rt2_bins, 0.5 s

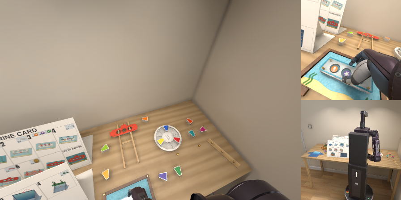R 169 69 33, -7 49 -87, 99 13 -1, 24, tips 13 13 105, 13 62 106, 5 38 55, -8 35 49, -18 35 43. Base. Camera 128 -18 724, 69 -14 -71, -21 -98 0

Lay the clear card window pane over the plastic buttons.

0 127 128 121 128 128 128 227 128 128 128 128 128 128 128 128 128 128 128 128 128 128 128 128 128 128
